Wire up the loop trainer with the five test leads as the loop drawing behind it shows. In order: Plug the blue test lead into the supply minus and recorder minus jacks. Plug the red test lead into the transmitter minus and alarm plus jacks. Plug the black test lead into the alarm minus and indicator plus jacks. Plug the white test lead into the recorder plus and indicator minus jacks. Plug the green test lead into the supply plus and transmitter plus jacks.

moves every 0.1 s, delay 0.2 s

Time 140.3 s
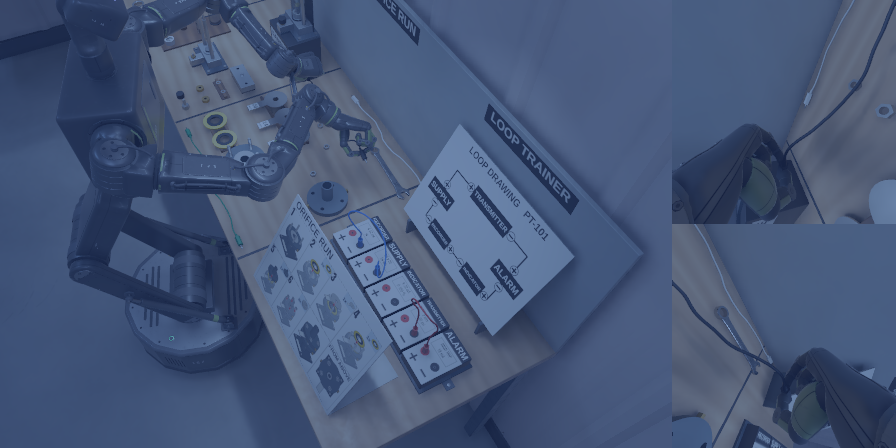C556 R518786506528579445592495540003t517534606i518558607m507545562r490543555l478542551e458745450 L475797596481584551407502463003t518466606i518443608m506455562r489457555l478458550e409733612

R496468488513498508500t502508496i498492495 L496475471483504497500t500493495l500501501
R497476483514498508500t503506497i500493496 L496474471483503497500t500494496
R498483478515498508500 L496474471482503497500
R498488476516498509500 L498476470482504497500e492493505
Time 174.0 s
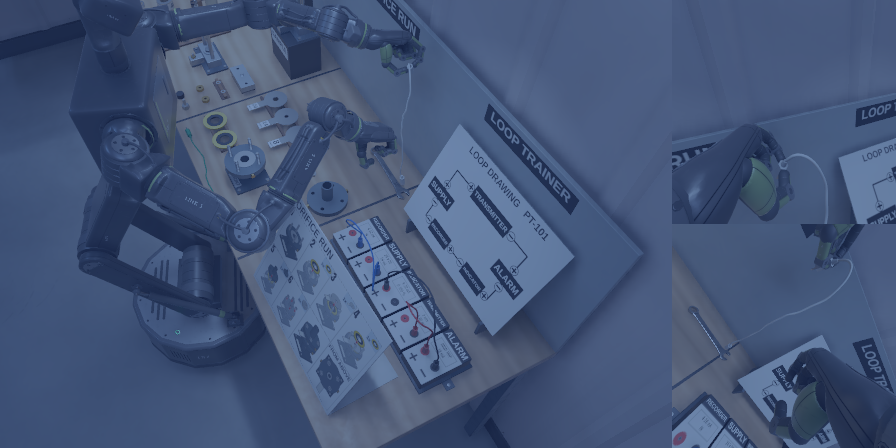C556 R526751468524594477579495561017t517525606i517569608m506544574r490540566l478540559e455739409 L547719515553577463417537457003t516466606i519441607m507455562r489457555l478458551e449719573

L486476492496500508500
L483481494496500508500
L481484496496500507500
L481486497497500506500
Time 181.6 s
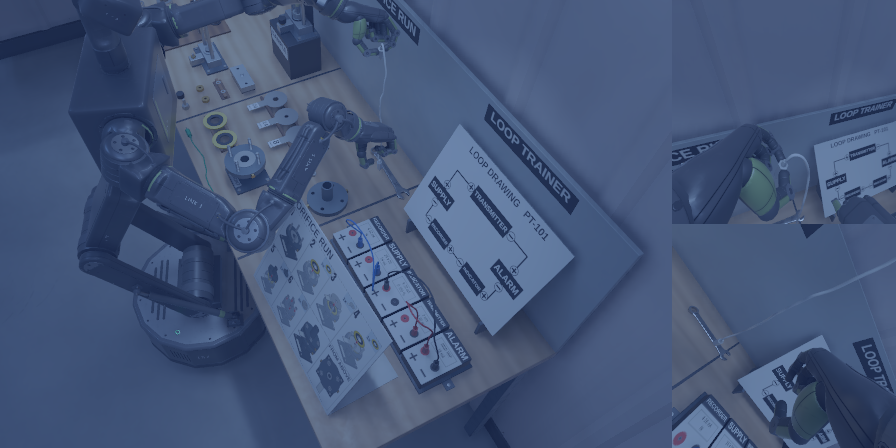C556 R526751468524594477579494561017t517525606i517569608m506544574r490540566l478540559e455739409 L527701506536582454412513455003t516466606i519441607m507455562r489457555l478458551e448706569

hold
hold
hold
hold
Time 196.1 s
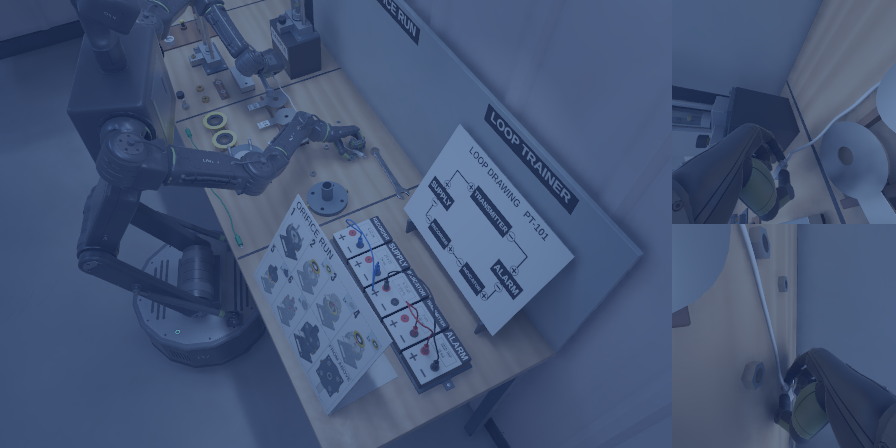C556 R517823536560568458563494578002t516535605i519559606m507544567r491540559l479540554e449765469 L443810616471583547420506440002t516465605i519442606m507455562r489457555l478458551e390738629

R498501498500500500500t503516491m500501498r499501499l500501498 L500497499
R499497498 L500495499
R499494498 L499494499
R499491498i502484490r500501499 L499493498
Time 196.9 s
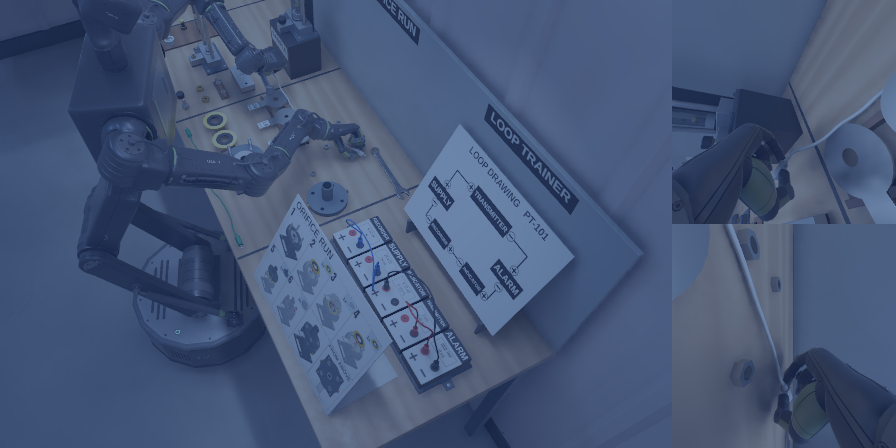C556 R517820536559568458563494578002t517535606i520559607m507545563r490542556l478542551e450764467 L443807616471583547420506440002t516465605i519442606m507455562r489457555l478458551e390737629

R506462502501500501500i501493497 L511471492497502499500
R510456503502500502500e512477500 L513466491495502499500
R513452504503500502500e512474502 L516464490492503498500
R513450503504501503500e512469501 L518463489490504498500
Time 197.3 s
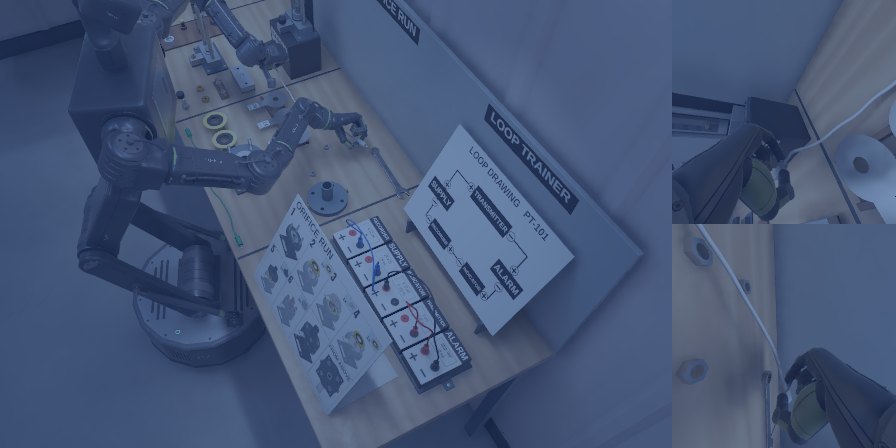C556 R519808537559569458563494578003t518534606i518558607m507546562r490543555l478542551e453760466 L447799614472585545419505441002t516465605i519442606m507455562r489457555l478458551e390735630

R512451500504501504500e512466498 L520464487489505497500
R509455496505500504500e512467494 L521467484488505497500
R506460490506501505500e511470488 L521471480486506497500
R504464486507501506500e509476483 L522475476484507496500
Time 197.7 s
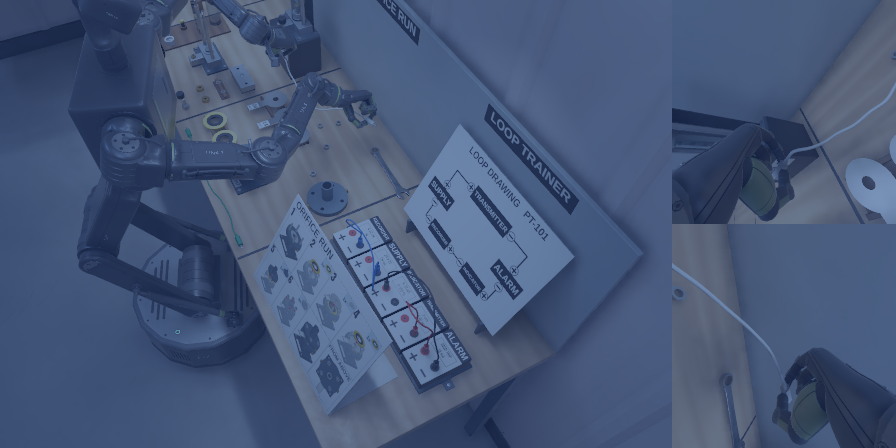C556 R525788539556573461564493577003t518534606i518558607m507546562r490543555l478542551e459747465 L455784609477591534416499446002t516465605i519442606m507455562r489457555l478458551e390730630

R501467483507501507500 L522478475484507496500
R500467482507501507500 L522478475484507496500
R500468482507501507500 L522479474483507496500e507494499
R500469482508501507500t499507496m500499501 L522479474483507496500
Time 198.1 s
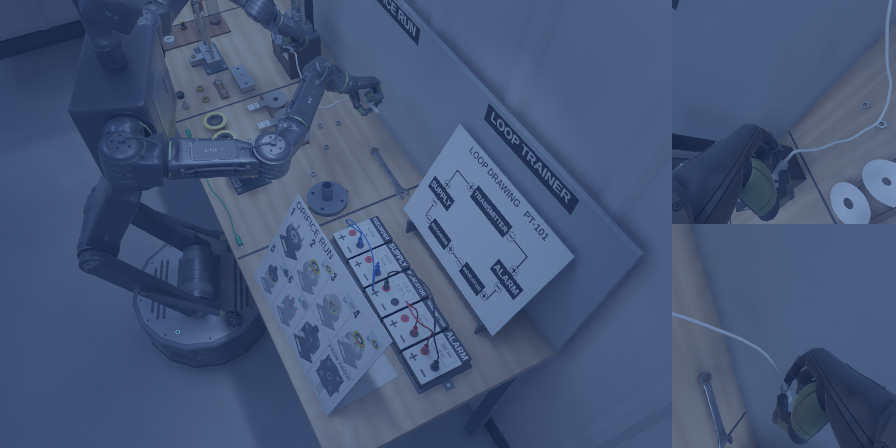C556 R527773534548581468565491575003t518534606i518558607m507546562r490543555l478542551e463736458 L465773599485598514411493455002t516465605i519442606m507455562r489457555l478458551e392727630

R499470482508501508500 L521480475483507496500
R496474481508501508500 L519483476484506496500
R493479479509501509500 L515486477485506496500
R489485477511501511500 L511489476486506497500
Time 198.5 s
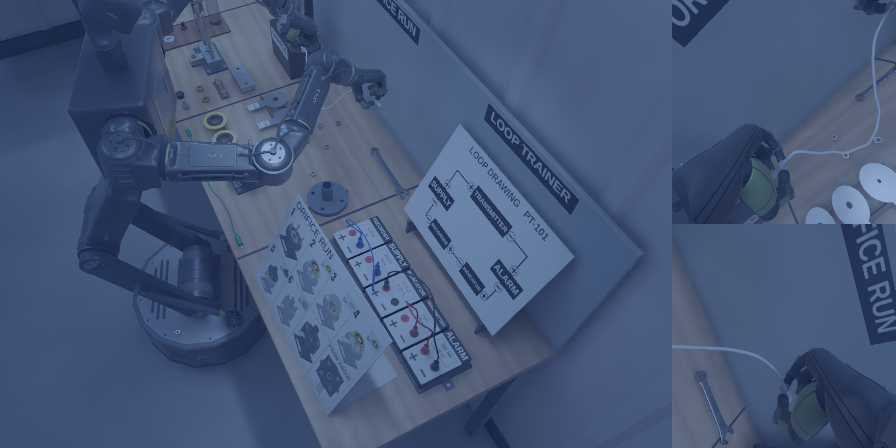C556 R527760527538589477567490573003t517534606i518558607m507545563r490543555l478542551e465731449 L475765587491599491406488468002t516465605i519442606m507455562r489457555l478458551e396726629

R485491475512502512500 L507492477487505497500
R482495474513502513500t501508496i502492495 L505495478488505497500
R481496474513502513500t501510495i502490494 L504496479488505497500
R481497475513502513500t501511494i502488493 L504497479488504497500
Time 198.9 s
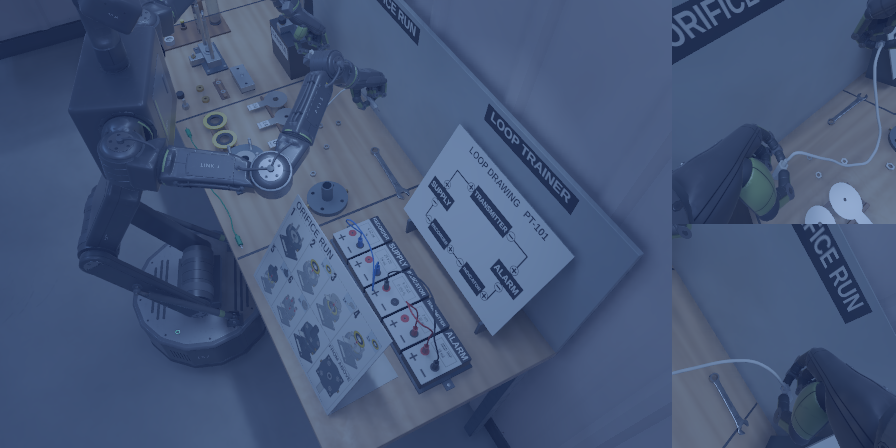C556 R522754518523597490570490570003t516534606i518558608m507545563r490543555l478542551e465732438 L481760577494595471403487479002t516465605i519442606m507455562r489457555l478458551e399726628

R481497475513501513500t502513493i503487492 L504497479488504497500
R481497474513501514500t502515491i503485490 L504496479489505497500
R482497474513502514500t503517490i504484489 L504496479489505497500
R482498474514502513500t502517490 L505497478488505497500e505504498
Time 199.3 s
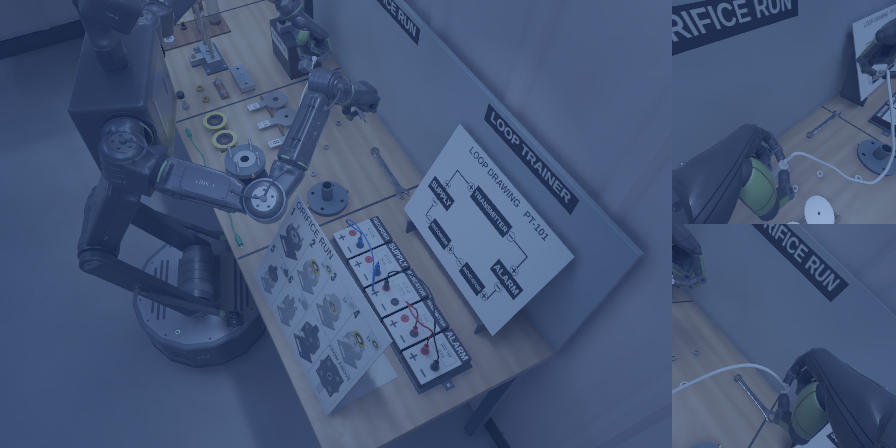C556 R513753508504599510574491567003t516534606i518558607m507545563r490543555l478542551e462738425 L484759567496589454401489487002t516465605i519442606m507455562r489457555l478458551e399729628

R481498474514502513500t502516491i503484490 L505497478488505497500
R481498474513501513500t502514493i503486492 L504496478488505497500
R481498475513501513500t502516492i503484491 L504496479488504497500
R481499475513501513500t503517490i504483489 L504497479488504498500
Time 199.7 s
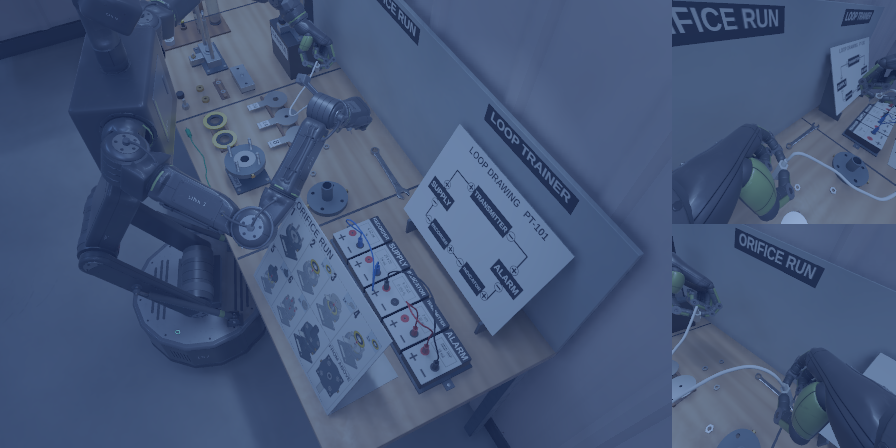C556 R505752498485594530578493563002t516534606i518558607m507545563r490543555l478542551e456744412 L487757558495580440400492497002t516465605i519442606m507455562r489457555l478458551e401731627

R481498475513502513500t503518489i504482488 L504497479489505498500
R482498476513502513500 L504497479489505497500
R484499479511501512500 L504497482490504497500
R487499484508500509500t503517490i504484489 L502498486492503498500
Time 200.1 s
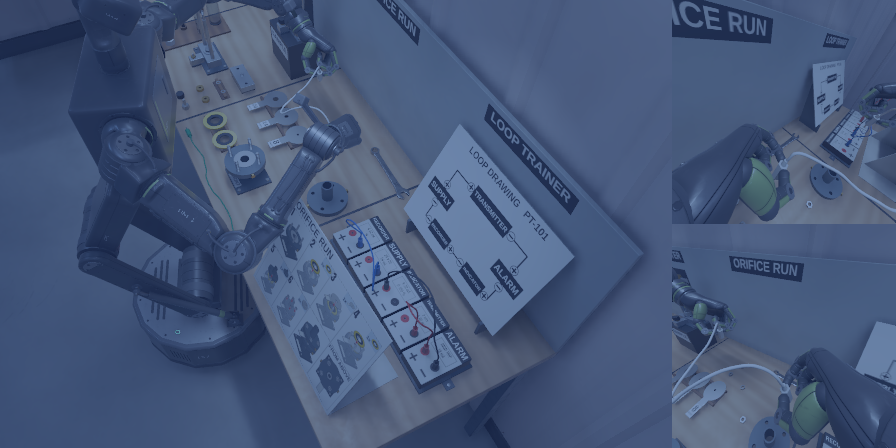C556 R496751488469582548580496560002t516534606i518558608m507545563r490543555l478542551e447750401 L489756548493569428400496505002t516465605i519442606m507455562r489457555l478458551e405735625

R491499489506500506500t502512493i503488492m500501499 L501498491495502499500
R494500494t501508496i502491495 L500499495497501499500
R497499498501500501500
hold
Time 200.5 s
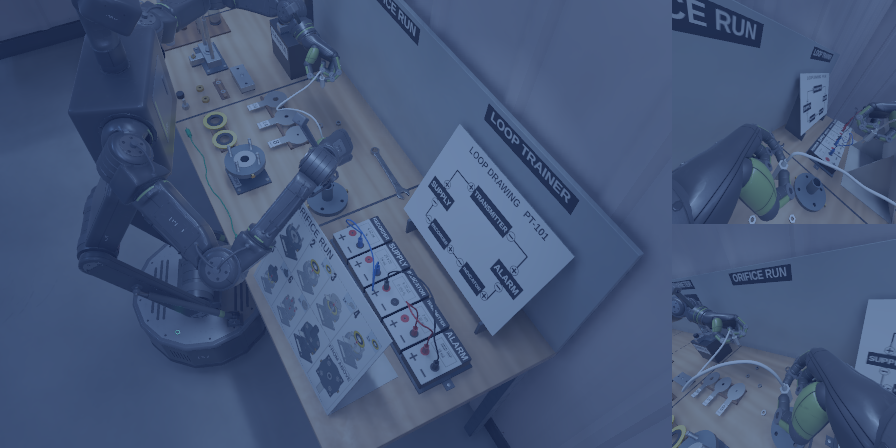C556 R491751481459570558581500558003t516534606i519558608m507545563r490543555l478542551e440753395 L491755542491560420401500510002t516465605i519442606m507455562r489457555l478458551e407739623

hold
hold
hold
R499500500
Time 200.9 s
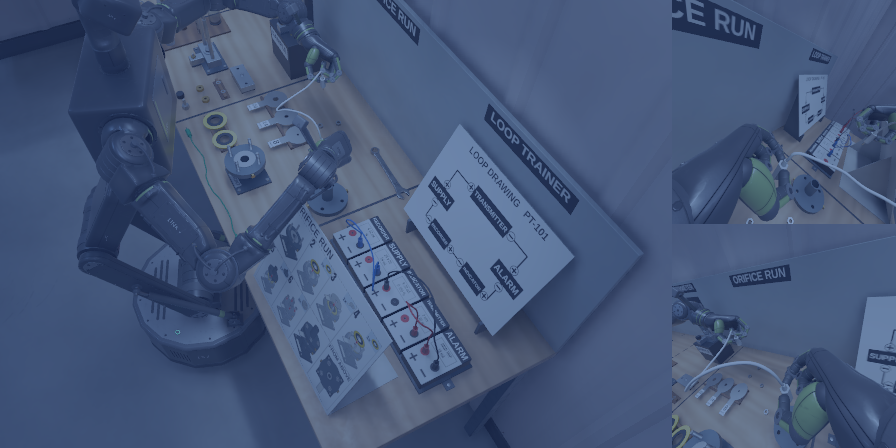C556 R490751481458569559581500558003t515534606i519558608m507546562r490543555l478542551e440754394 L491755541492559420401500511002t516465605i519442606m507455562r489457555l478458551e407739623

R499500501
R498500501
L499499501
hold
hold
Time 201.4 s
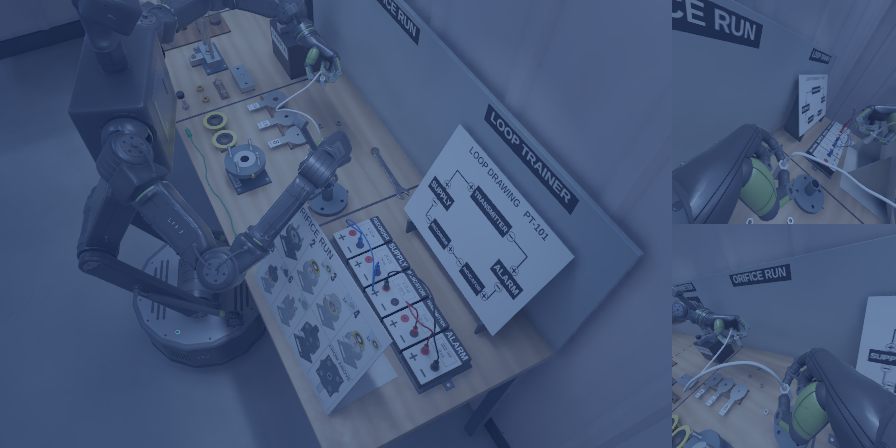C556 R490751481458569559581500558003t515534606i519558608m507546562r490543555l478542551e440754394 L491755541492559420401500511002t516465605i519442606m507455562r489457555l478458551e407739623

hold
R499499500e500491495
Re499482490
Re498479488
Re498479489 Lt501496499
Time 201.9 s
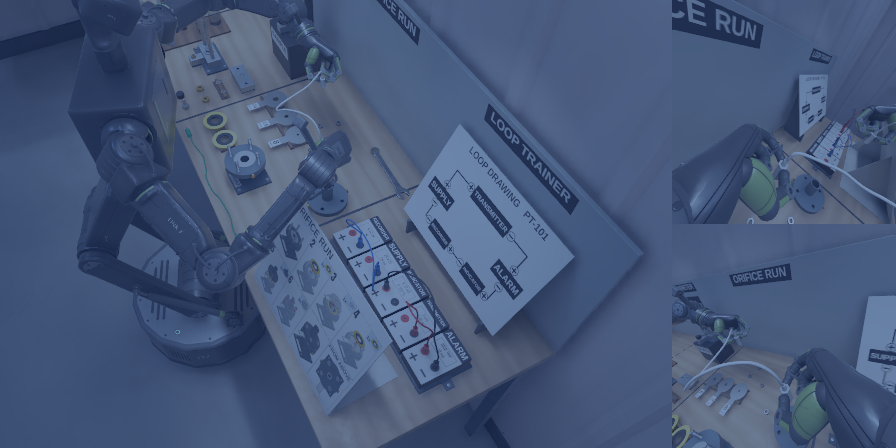C556 R490751481458569559581500558003t515534606i519558608m507546562r490543555l478542551e440752393 L491755541492559420401500511002t516465605i519442606m507455562r489457555l478458551e407739623

Re499479491
R499498500e499480492
Re499484494 Lt501493498i501509496
hold
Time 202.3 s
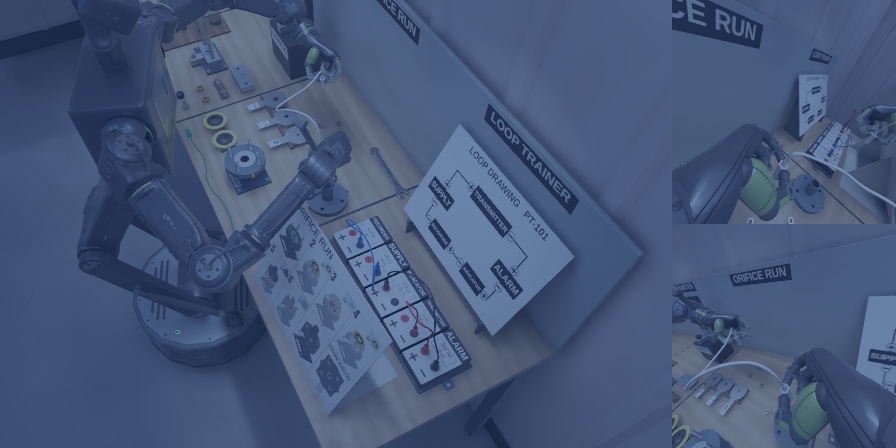C556 R490751481458569559581500558003t515534606i519558608m507546562r490543555l478542551e439743388 L491755541492559420401500511002t517466606i519442606m507455562r489457555l478458551e407739623

hold
hold
B500499500
B501495502
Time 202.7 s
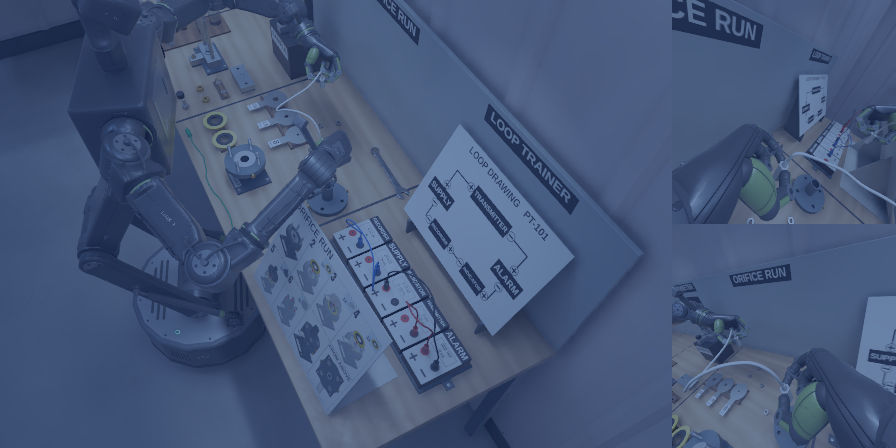C556 R490751481458569559581500558003t515534606i519558608m507546562r490543555l478542551e438739387 L491755541492559420401500511002t517466607i519443607m507455562r489457555l478458551e407739623

B502489505
B504482508
B506475511
B507468514
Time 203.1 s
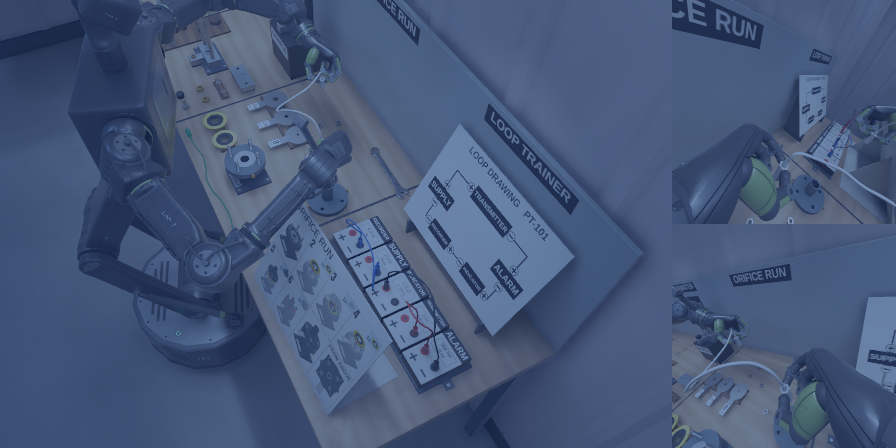C556 R491751481458569558581500559003t515534606i519558608m507546562r490543555l478542551e440739385 L491755541492559419401501510002t517466607i519443607m507455562r489457555l478458551e407739621

B508461516
B510456519
R499499498 B511452521
Rt502508497i501491494m500499501 B512448523
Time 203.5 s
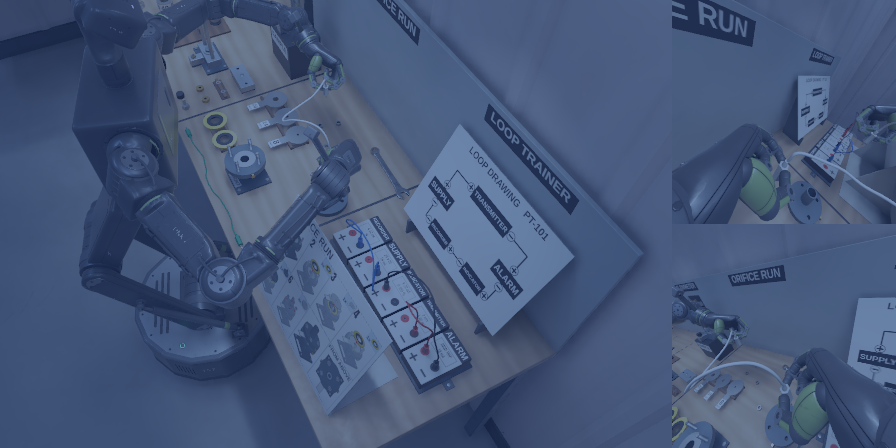C556 R496751472455569557579500562003t515534606i519558608m507546562r490543555l478542551e449739375 L494755532495559419400500506002t517466607i519443607m507455562r489457555l478458551e407739610

B513443524
B514440526
B514437527
B515435528
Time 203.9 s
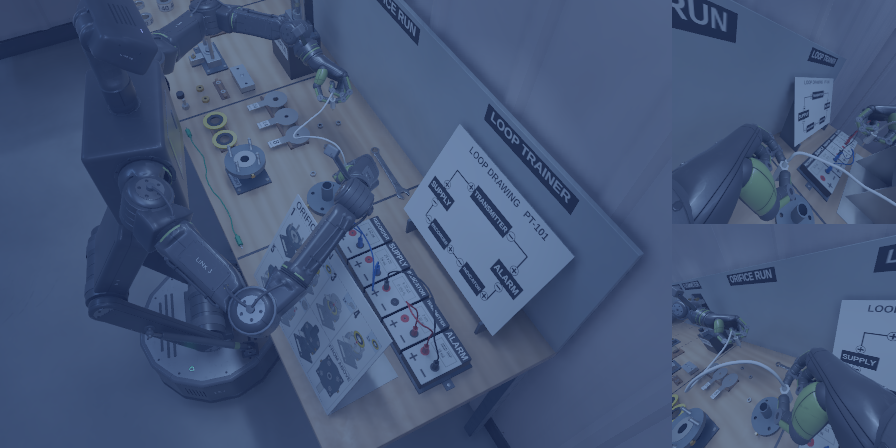C556 R506751459451569553574500567003t516534606i518558608m507545563r490543555l478542551e465739359 L499755519501559419400501499002t517466607i519443607m507455562r489457555l478458551e407739590

B515435528
B515435528
B515436528
B514437527
